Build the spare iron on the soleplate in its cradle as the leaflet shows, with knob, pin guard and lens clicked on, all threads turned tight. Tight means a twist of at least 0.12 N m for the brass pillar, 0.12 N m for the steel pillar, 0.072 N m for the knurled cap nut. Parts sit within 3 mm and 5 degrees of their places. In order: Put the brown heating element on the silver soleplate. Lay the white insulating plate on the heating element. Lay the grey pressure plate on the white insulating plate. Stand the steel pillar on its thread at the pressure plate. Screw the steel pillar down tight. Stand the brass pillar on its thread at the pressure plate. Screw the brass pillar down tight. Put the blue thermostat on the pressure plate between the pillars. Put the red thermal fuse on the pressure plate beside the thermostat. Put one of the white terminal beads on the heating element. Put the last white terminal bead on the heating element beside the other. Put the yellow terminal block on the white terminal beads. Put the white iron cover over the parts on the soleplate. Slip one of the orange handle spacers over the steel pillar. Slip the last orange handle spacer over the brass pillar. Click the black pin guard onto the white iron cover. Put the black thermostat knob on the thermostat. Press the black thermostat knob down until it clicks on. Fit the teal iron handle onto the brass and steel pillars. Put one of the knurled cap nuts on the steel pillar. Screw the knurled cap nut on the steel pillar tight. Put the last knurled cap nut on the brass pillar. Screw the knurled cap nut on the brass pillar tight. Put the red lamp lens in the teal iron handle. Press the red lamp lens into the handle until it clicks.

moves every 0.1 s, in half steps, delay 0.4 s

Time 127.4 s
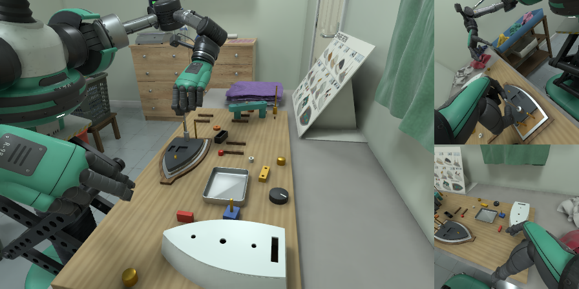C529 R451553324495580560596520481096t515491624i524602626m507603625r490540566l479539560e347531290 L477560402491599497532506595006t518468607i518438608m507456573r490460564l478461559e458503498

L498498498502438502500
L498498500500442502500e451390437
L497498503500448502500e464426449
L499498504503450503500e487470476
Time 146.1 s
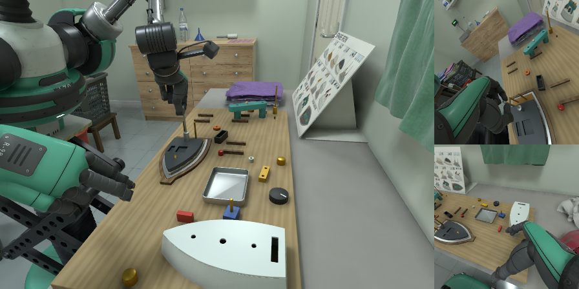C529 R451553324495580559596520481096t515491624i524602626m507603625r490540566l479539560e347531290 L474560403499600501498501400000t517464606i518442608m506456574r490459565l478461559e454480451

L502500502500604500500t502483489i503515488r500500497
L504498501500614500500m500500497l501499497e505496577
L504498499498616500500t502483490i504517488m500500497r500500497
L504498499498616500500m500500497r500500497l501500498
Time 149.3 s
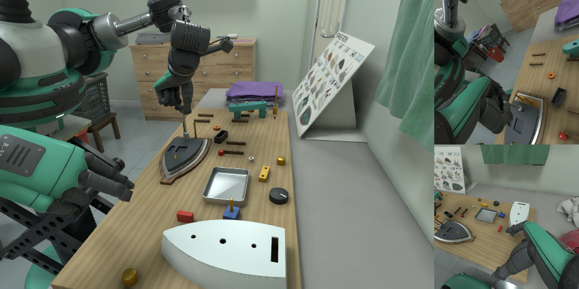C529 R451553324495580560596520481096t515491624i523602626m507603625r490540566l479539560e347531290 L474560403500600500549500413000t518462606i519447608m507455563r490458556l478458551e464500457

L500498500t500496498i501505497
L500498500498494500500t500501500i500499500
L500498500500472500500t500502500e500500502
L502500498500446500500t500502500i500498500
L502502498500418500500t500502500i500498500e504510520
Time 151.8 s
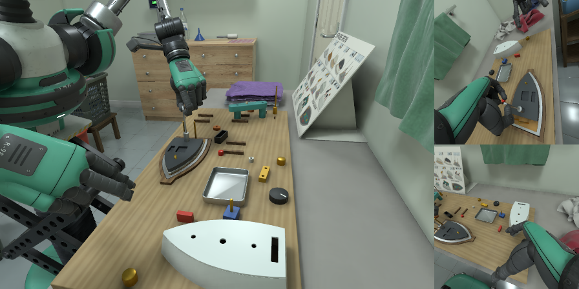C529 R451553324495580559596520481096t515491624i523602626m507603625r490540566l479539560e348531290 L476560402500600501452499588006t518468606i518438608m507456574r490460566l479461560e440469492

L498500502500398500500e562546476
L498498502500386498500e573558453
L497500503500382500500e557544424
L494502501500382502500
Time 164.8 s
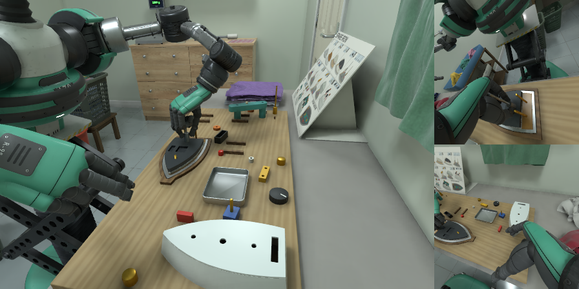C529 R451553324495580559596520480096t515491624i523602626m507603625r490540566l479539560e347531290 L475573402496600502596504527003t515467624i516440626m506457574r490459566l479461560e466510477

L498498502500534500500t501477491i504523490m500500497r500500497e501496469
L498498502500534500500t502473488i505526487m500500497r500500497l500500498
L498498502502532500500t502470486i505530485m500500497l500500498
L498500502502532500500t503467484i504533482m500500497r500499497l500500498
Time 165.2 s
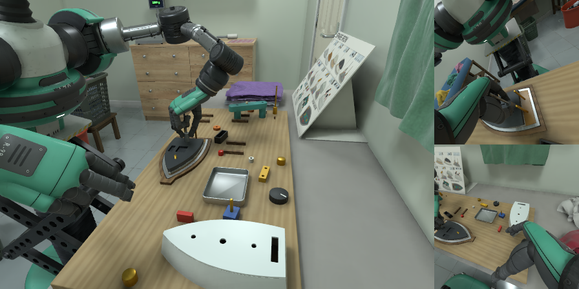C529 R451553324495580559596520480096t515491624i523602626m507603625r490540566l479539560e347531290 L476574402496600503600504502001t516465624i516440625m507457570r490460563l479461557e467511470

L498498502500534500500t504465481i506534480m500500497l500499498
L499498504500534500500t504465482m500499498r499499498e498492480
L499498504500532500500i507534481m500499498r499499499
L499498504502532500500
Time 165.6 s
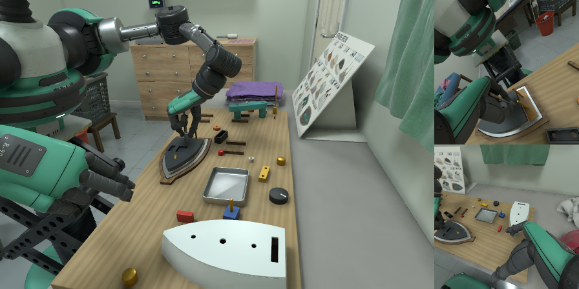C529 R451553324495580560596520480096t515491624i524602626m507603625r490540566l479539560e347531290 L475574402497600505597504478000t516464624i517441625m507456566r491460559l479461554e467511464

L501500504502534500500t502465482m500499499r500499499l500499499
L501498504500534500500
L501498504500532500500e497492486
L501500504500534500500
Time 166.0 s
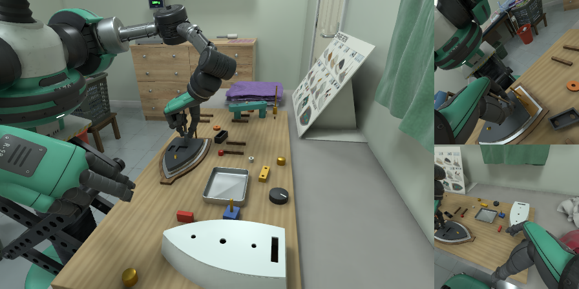C529 R451553324495580560596520481096t515491624i523602626m507603625r490540566l479539560e348531290 L475574402498600505589504455000t517464624i516441625m507456563r490459557l479460552e467510460

L501498506500528498500
L501498506502516498500
hold
Lt498466482i507534480r500499500
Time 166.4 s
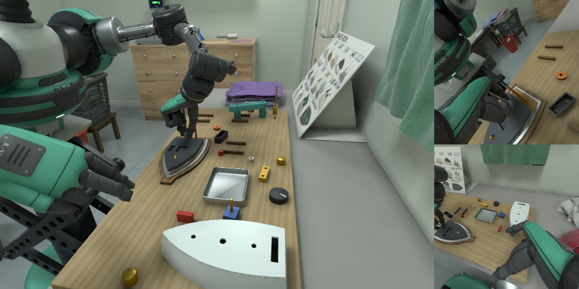C529 R451553324495580560596520481096t515491624i524602626m507603625r490540566l479539560e347531290 L475574402499600505575504435001t518463624i516441625m507455562r490458556l478459551e466509456

hold
hold
L503498505t498478491i504522490
L503496505t500496499i501504499
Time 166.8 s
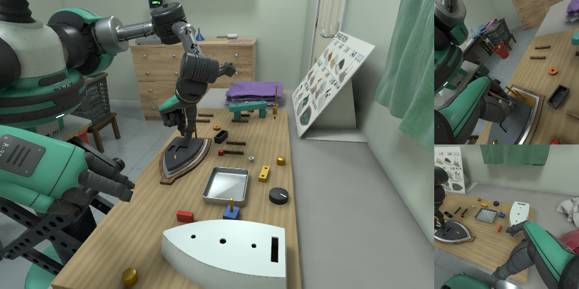C529 R451553324495580560596520481096t515491624i523602626m507603625r490540566l479539560e347531290 L475574402500600506566504425000t519463624i516441625m507455562r490458556l478459551e466509455

Lt500501500i499499500
Lt500501500i499499500r500501500
Lt501501499i499499499
Lt501501499i500498499
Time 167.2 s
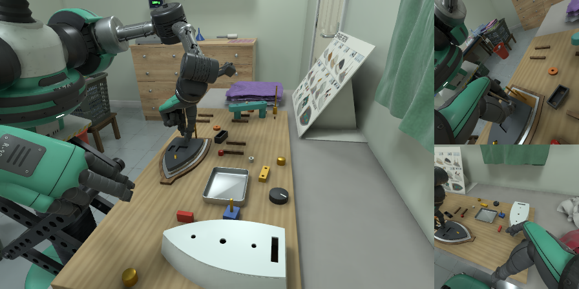C529 R451553324495580560596520481096t515491624i523602626m507603625r490540566l479539560e347531290 L475574402500600506566504425001t519464624i516441625m507455562r490457556l478459551e466509455

Lt500506500i499494500m500501503r500501502l500501501
Lt498507500m500501504r500501504l500502505
Lt497506501m500501508
L500496500i500499500m500500505r500501506
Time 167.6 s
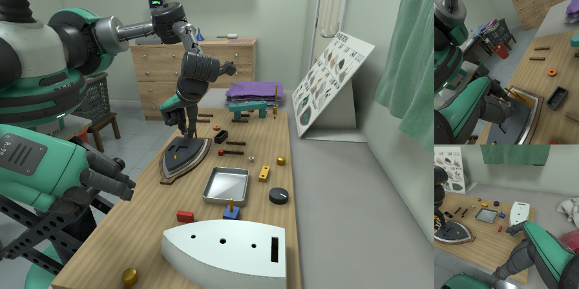C529 R451553324495580559596520481096t515491624i524602626m507603625r490540566l479539560e348531290 L475573403501600506566504425005t518467624i516439625m507455562r490458556l478459551e466509455

L500490500m500500504
L500476500t499500500m499500502r500500504l501500502
L498462500m499500502r500500502e497478503
L498452500m500500502r500500502e495472503
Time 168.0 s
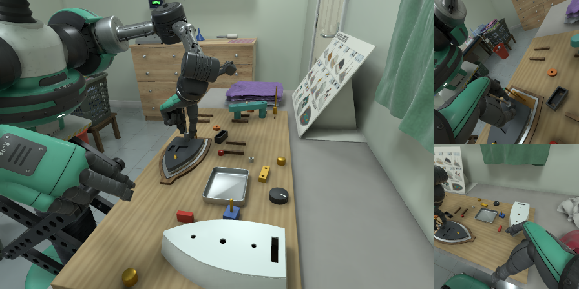C529 R451553324495580559596520481096t515491624i523602626m507603625r490540566l479539560e348531290 L475573403501600506566504425013t517473624i515433625m507456567r490459560l478461555e466509455

L500448500m500500502l500500502e494470499
L500446500m500500502e490462500
L500448500m500500502l500500502e487454495
Re500500500 L500446500498498500500e482448494
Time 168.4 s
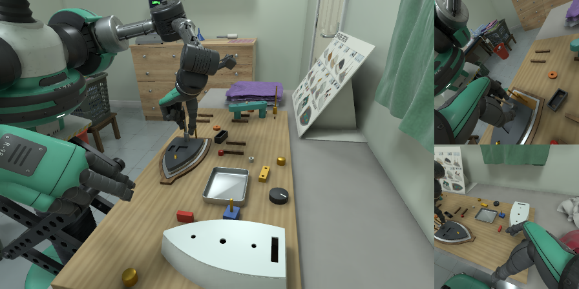C529 R451553324495580559596520481096t515491624i524602626m507603625r490540566l479539560e348531290 L475568403501600506566504425014t515474625i515433625m506456571r491460564l479461557e466506455

L502448502498494500500e481450498
L512452510500480500500e482456502
L525462521500466502500e490474512
L542480534500452502500e500494527
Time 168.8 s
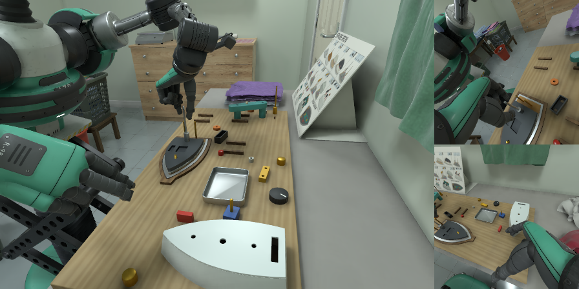C529 R451553324495580559596520481096t515491624i524602626m507603625r490540566l479539560e347531290 L475559403501600506566504425014t515474625i515433625m506456573r491460566l479461559e463498455

L555496543500444500500e508510537
L560506546500440500500e511518539
L558508547500440500500e510518537
L555508545500440500500
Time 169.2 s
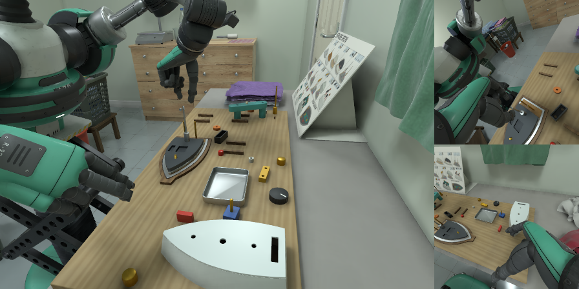C529 R451553324495580560596520481096t515491624i523602626m507603625r490540566l479539560e347531290 L478547405500600505576504435014t515474625i515433625m506456574r491460566l479461559e460489456

L553506544500440500500
L553506544500440500500
L550506542500440500500e508534543
L550506540500438500500e506534546
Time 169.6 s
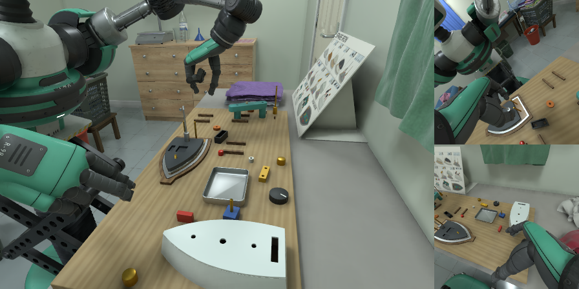C529 R451553324495580559596520480096t515491624i523602626m507603625r490540566l479539560e348531290 L490548414497600505596504474014t515474625i515433625m506456574r491460566l479461559e462492464

L550506540500438500500
L550504540500440498500
L548508540500440498500
L548506540500440500500e496522544
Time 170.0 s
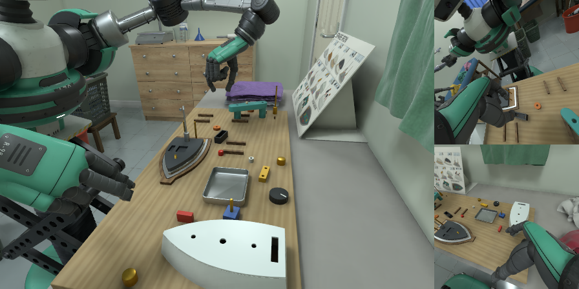C529 R451553324495580559596520480096t515491624i524602626m507603625r490540566l479539560e348532290 L501549423495600503598504519014t515474625i515433625m506456574r491460566l479461559e464498472

L550504540500440500500e493522543
L550506540500440500500e491524543
L550504542500438498500e490518545
L550506542500438498500e487514544
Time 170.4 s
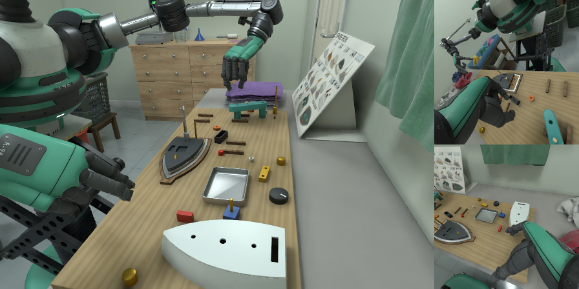C529 R451553324495580559596520481096t515491624i524602626m507603625r490540566l479539560e347531290 L512550432495600500580504560014t515474625i515433625m506456574r491460566l479461559e464502481

L550504542500440498500e488514539
L552508542500440500500
L555506543500440500500
L555506545502442498500
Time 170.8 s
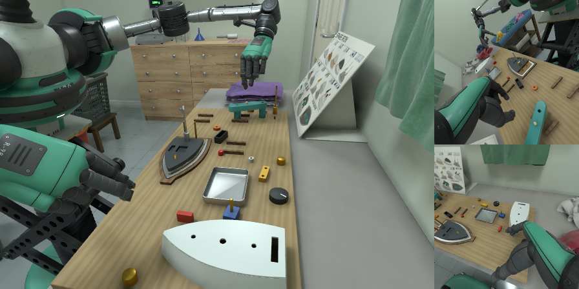C529 R451553324495580559596520481096t515491624i523602626m507603625r490540566l479539560e347531290 L523552440495600498544504590014t515474625i515433625m506456574r491460566l479461559e463507490

L553506545502444498500
L548506540500450498500
L542506534500458500500
L534504525500468500500
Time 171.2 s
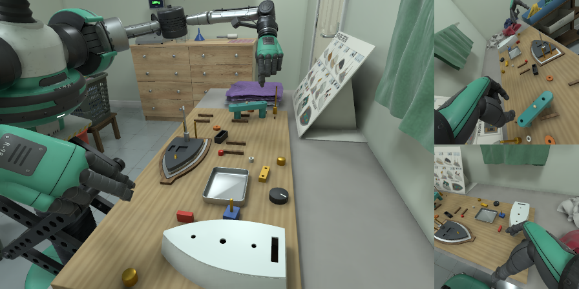C529 R451553324495580559596520480096t515491624i524602626m507603625r490540566l479539560e347531290 L535553449496600495500505600014t515474625i515433625m506456574r491460566l479461559e460510497

L527502519502478498500
L513500511502488498500
hold
hold
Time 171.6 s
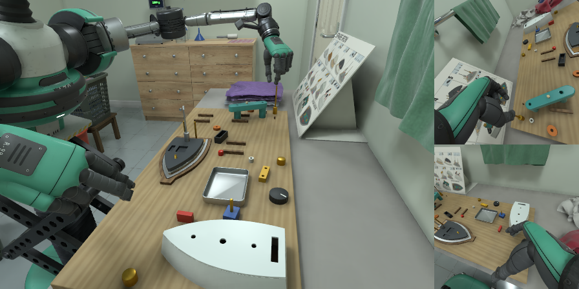C529 R451553324495580559596520480096t515491624i524602626m507603625r490540566l479539560e347531290 L545555458498600494464505593014t515474625i515433625m506456574r491460566l479461559e459510500

L500500500
hold
L500502500e502496498
L500516500e503498497
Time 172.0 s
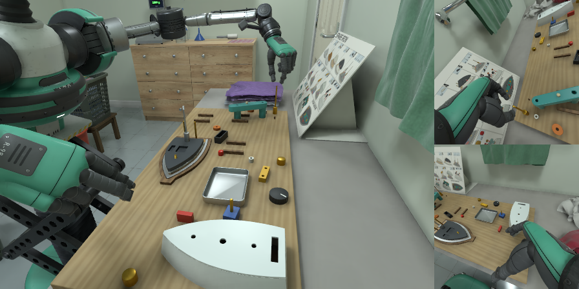C529 R451553324495580559596520481096t515491624i524602626m507603625r490540566l479539560e347531290 L549555461499600495454504588014t515474625i515433625m506456574r491460566l479461559e459510500

L500532498
L500548498
L500556500
L500560500
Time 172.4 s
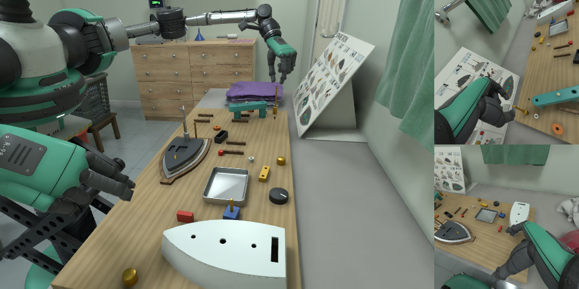C529 R451553324495580559596520481096t515491624i523602626m507603625r490540566l479539560e347531290 L549555461500600495454504589014t515474625i515433625m506456574r491460566l479461559e459510500

L498560500
L498554500
L500544500
L500534500
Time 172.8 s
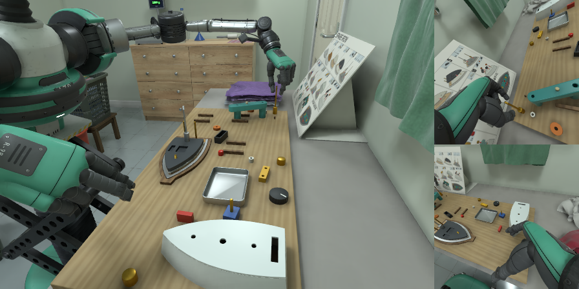C529 R451553324495580559596520481096t515491624i523602626m507603625r490540566l479539560e347531290 L549566461499600495454504589014t515474625i515433625m506456574r491460566l479461559e459514500

L500526500500502502500
L500514500
L500504498500500500500
hold
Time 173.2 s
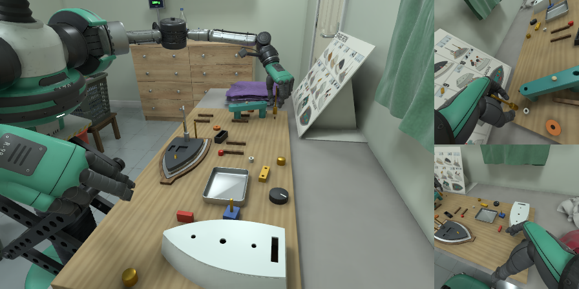C529 R451553324495580559596520480096t515491624i523602626m507603625r490540566l479539560e347531290 L549577461499600495454504589014t515474625i515433625m506456574r491460566l479461559e459519500

L498498502
Lt500496500i500501501
Lt500494500i500503501
Li500504500
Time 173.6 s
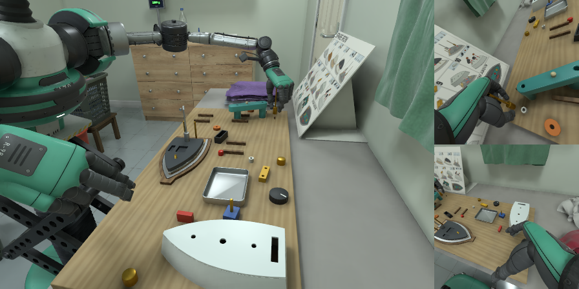C529 R451553324495580559596520481096t515491624i523602626m507603625r490540566l479539560e347531290 L549580460499600495454504589014t515474625i515433625m506456574r491460566l479461559e460521499

Lt499495500i500507500
Lt500495500i501507500
Lt500495500
Lt500499499
